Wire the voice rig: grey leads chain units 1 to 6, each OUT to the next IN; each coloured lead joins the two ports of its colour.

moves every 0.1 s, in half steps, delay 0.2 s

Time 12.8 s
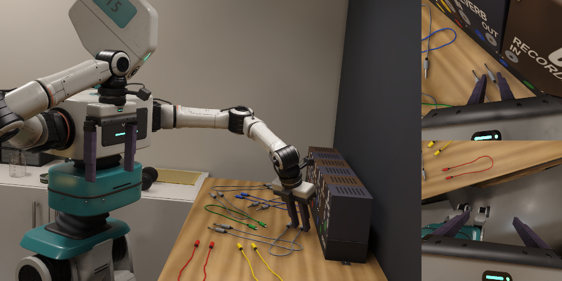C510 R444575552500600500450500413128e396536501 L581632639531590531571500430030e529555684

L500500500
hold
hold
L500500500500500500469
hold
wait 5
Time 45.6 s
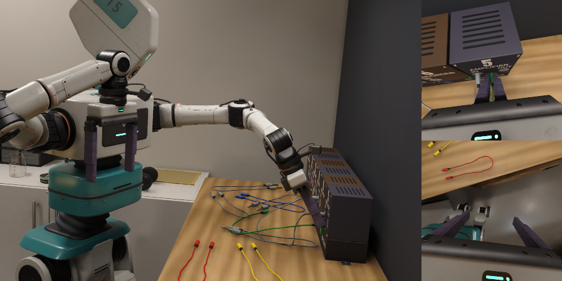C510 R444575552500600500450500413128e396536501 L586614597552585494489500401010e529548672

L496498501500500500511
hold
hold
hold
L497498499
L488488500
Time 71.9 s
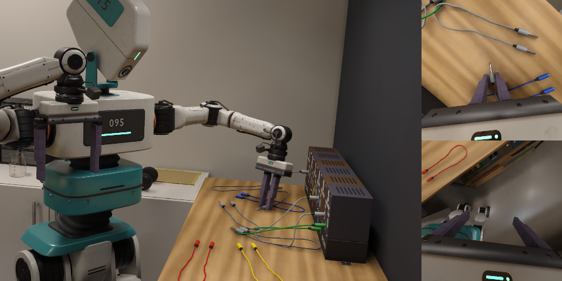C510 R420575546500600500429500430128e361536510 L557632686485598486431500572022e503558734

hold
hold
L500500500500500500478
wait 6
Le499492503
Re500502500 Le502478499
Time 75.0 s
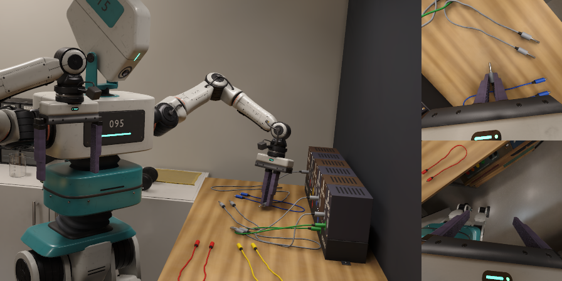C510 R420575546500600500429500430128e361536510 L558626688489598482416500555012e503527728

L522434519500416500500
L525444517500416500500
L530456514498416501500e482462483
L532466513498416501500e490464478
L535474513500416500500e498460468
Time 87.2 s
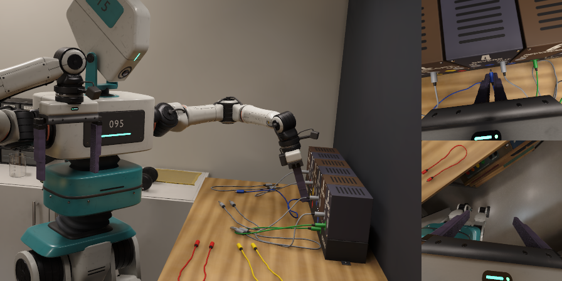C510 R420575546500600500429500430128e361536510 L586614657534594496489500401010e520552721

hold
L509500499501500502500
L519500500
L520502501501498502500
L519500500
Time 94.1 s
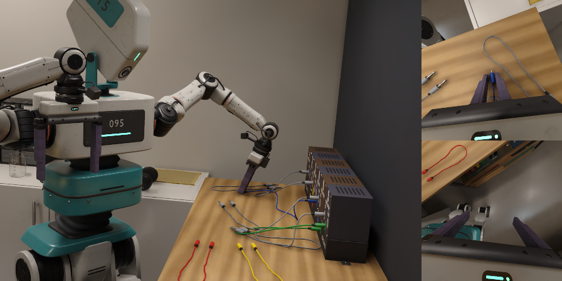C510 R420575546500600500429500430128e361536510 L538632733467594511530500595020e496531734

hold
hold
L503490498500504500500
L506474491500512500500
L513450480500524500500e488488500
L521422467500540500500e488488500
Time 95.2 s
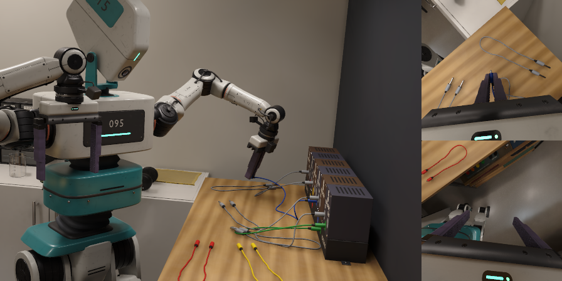C510 R420575546500600500429500430128e361536510 L546611719478594527576499565010e497528732

L542490396498590501500e551544483
L542488396498590501500e553556482
L543488393498588501500e554558477
L543488393500588500500e556562468
L542488396500590500500e550570467
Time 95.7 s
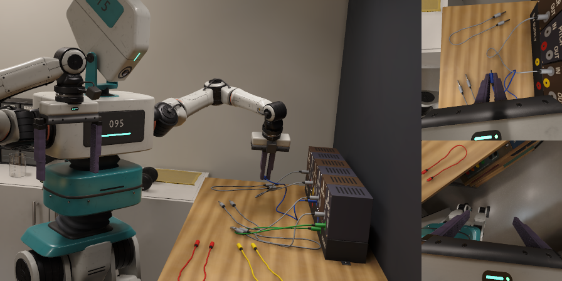C510 R420575546500600500429500430128e361536510 L558606690505594534599500485010e512541726

L542488396498590501500
L542488396498590501500
L542490396500590500500
L544490395499590498500
L545510401499584498500
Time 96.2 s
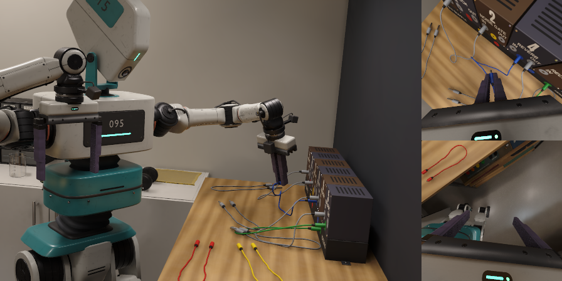C510 R420575546500600500429500430128e361536510 L569603661528594518553501415010e525562714

L548544416500572500500
L544574443500552500500
L536594474499526498500
L524586494
L516562502
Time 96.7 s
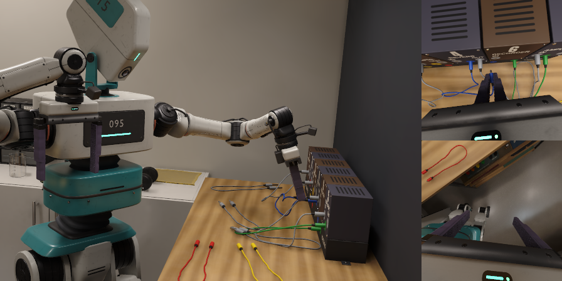C510 R420575546500600500429500430128e361536510 L581613639533594498491501400010e529571706

L507534503500500500500
L501514502
hold
hold
hold
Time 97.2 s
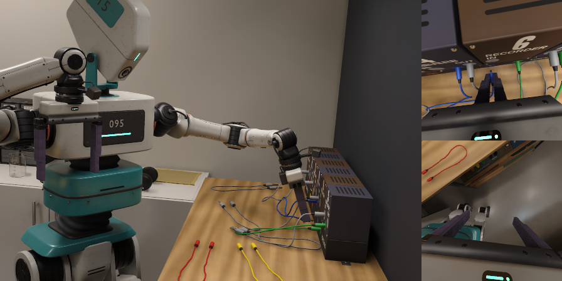C510 R420575546500600500429500430128e361536510 L584625638534594497490500401010e528573707

hold
L503500501499500496500
L507500500497500492500
L509500499499500491500
L512498500499500491500
L515498497
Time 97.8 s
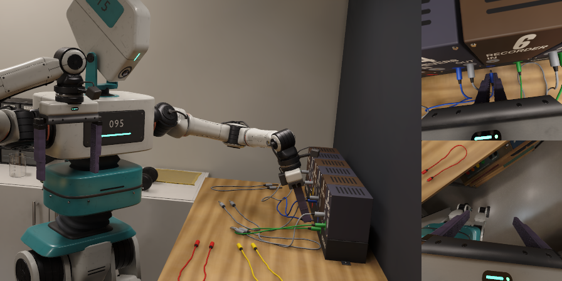C510 R420575546500600500429500430128e361536510 L585625639538592496490500401010e527572708

L519500500
L521500499
L523500499
L531500499
L533500500
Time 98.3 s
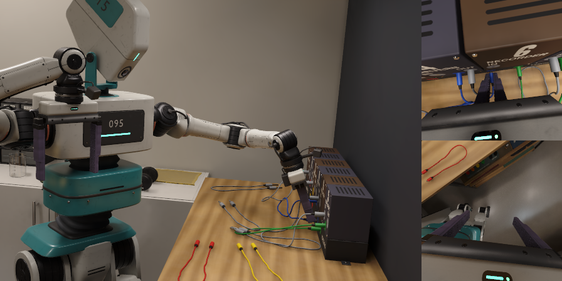C510 R420575546500600500429500430128e361536510 L589625638539592496489500401010e528573706

L529500500
hold
hold
L511500502
L498502501
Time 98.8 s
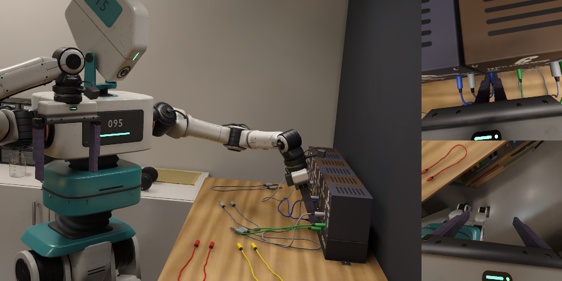C510 R420575546500600500429500430128e361536510 L590625638537593496489500401010e529574704

L496500501
hold
hold
L496500501500500500512
hold
hold
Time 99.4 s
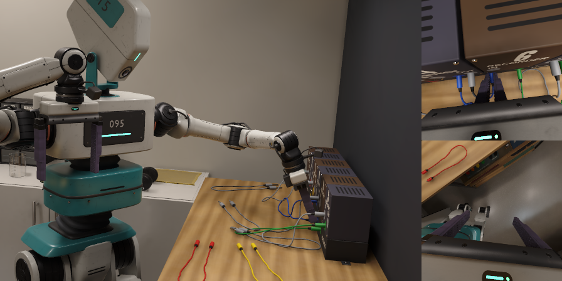C510 R420575546500600500429500430128e361536510 L590625638541591496490500401010e528573707

hold
L498500501
hold
L496492501500498500500
L488476500
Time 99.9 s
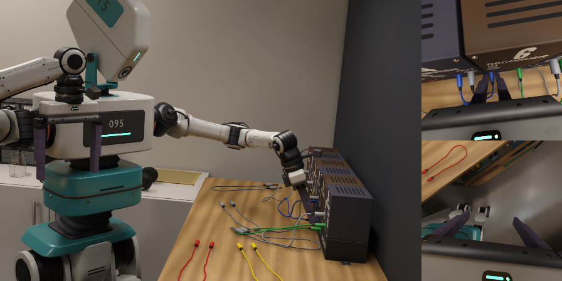C510 R420575546500600500429500430128e361536510 L589625638541591496490500401022e528573707

L477448501500496500500
L462418503501492502500
L447410499501474502500
L431426490499446503500e529504445
L432454484499434503500e534490435
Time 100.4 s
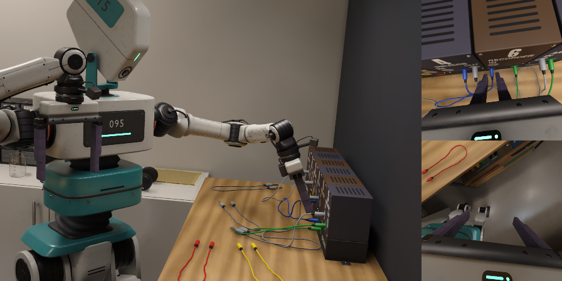C510 R420575546500600500429500430128e361536510 L583611638541591499496500400022e529571705

L449482483501440502500e529462450
L460500486501446502500e523448461
L462504486499446503500e519444466
L456510483499436503500e519442459
Re500500500 L451514480498424501500e515446450
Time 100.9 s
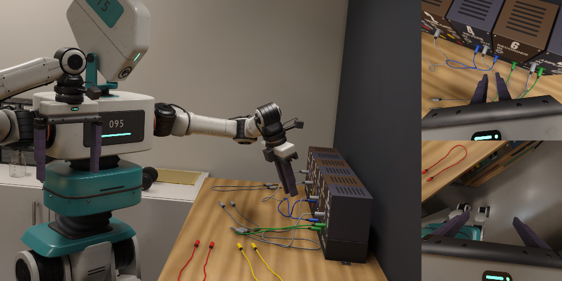C510 R420575546500600500429500430128e361536510 L568603635534592519549500413022e536561692

L445516478498416501500e511450447
L441518476497412502500e507452452
L440518474496410501500e503450460
L439518475497408499500e498448468
L440518477497408499500e497466478
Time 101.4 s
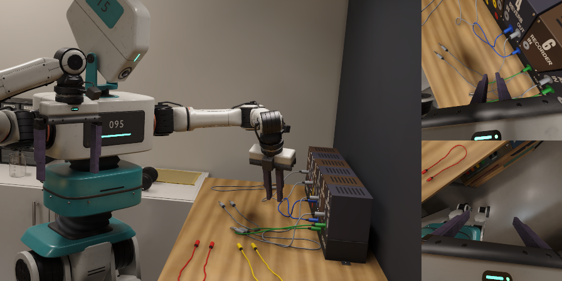C510 R420575546500600500429500430128e361536510 L553607629511593536596500470022e539546678

L441518476497408499500e499494496
L443518478496412501500e500504507
L446516480497420499500
L460512483499438498500
L473508489499460498500
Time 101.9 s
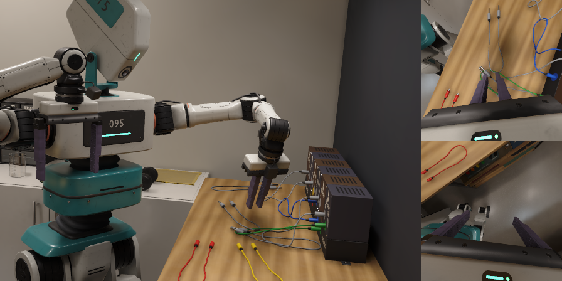C510 R420575546500600500429500430128e361536510 L537612622481594530585500553022e539543677

L487504494498480501500
L494502499498492501500
L500500500
hold
hold
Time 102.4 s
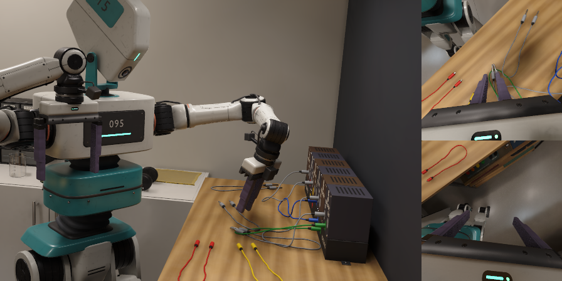C510 R420575546500600500429500430128e361536510 L531613620474594523567500574022e539544679

L512512500502494499495
L524528501502486499500
L535546503500480500500
L542556502500476500500
L534560501500480500500
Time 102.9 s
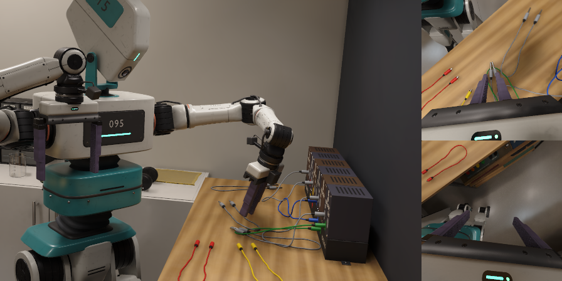C510 R420575546500600500429500430128e361536510 L536619620473594521560500580017e539546679

L522556500499488498500
L509540499499494498500
L502524499
L500510500
hold
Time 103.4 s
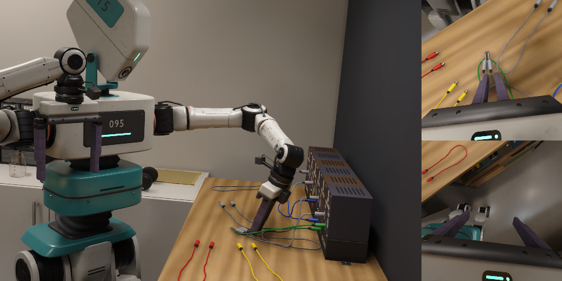C510 R420575546500600500429500430128e361536510 L541632620470594518551500586017e539551678

L500500500
hold
hold
L500500500500500500483
hold
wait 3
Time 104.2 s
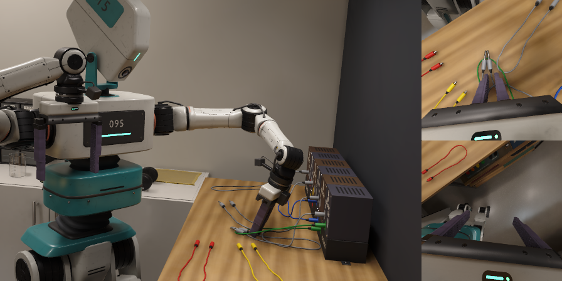C510 R420575546500600500429500430128e361536510 L541632620471594518551500586003e539551678

hold
L503498498
L509496496
L521496491
L532498486
L533502488
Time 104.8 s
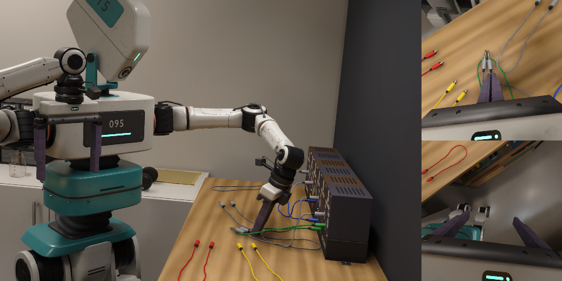C510 R420575546500600500429500430128e361536510 L543631620471594518551500586002e540551676

L523504492
L511504495
L503502498
hold
hold
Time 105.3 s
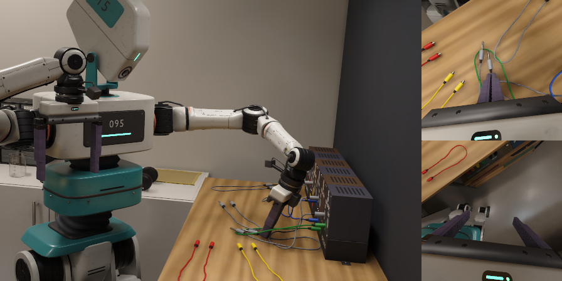C510 R420575546500600500429500430128e361536510 L549632617470594518551500586002e540552672

hold
hold
L500500500500500500519
hold
hold
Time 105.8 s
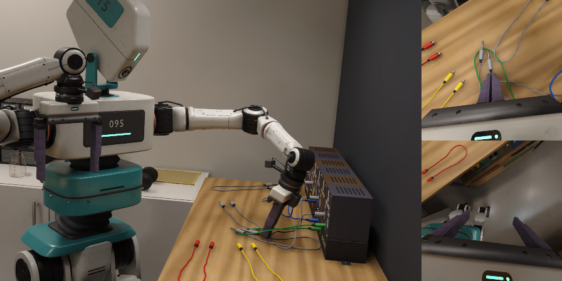C510 R420575546500600500429500430128e361536510 L549632617471594518551500586002e540552672

hold
hold
L498500501
L493500504
L485500510
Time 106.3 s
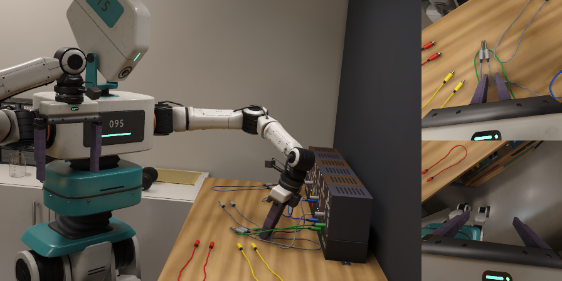C510 R420575546500600500429500430128e361536510 L549632617471594518551500586021e540552673

L478500514
L475500516
L475500514e497494521
L480500510e496490517
L486500507
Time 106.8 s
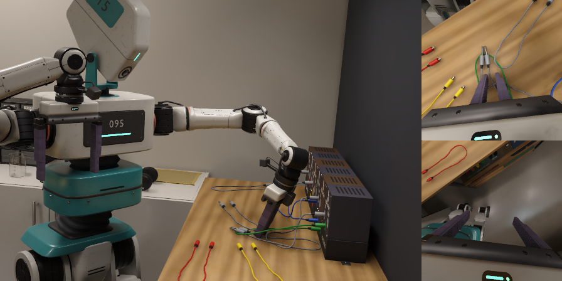C510 R420575546500600500429500430128e361536510 L544632620471594518551500586021e539551678

hold
L498500501
hold
hold
hold
L498500501496500493495
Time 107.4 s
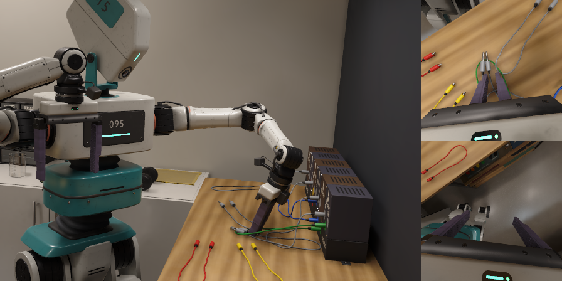C510 R420575546500600500429500430128e361536510 L541632622471594518551500586021e539551679

L496502501491500487500
L493502500489500479500
L493502500484498472500
L493502500485498477500
L494502499491500487500
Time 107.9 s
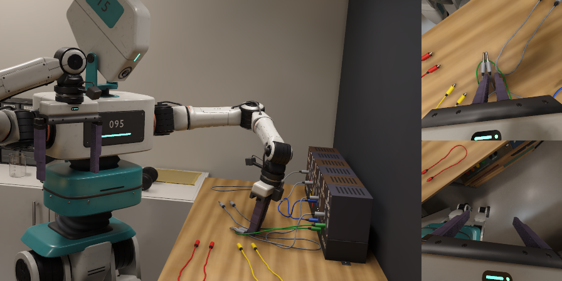C510 R420575546500600500429500430128e361536510 L540633622486599509551499586016e537550688

L497502499496500493500
L499500498499500498500
hold
L500500500
hold
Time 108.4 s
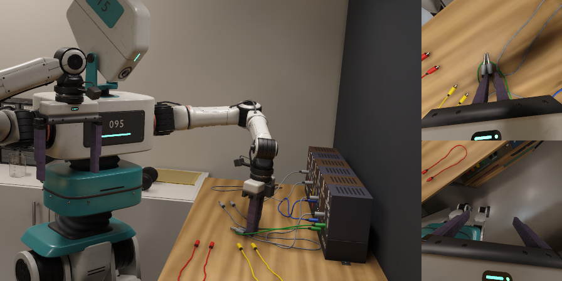C510 R420575546500600500429500430128e361536510 L539633622493600504551500586016e536550692

hold
hold
L500500500500500500483
hold
hold
hold
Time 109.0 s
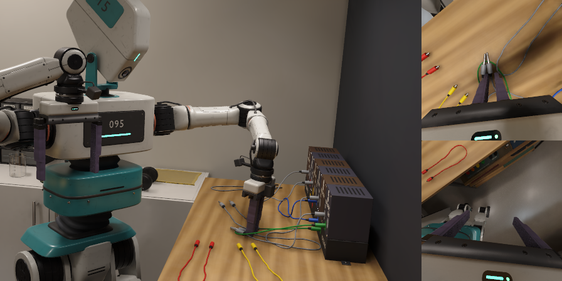C510 R420575546500600500429500430128e361536510 L539633622492600505551500586016e536550692

hold
hold
hold
L503500498
L509500496
L517500494
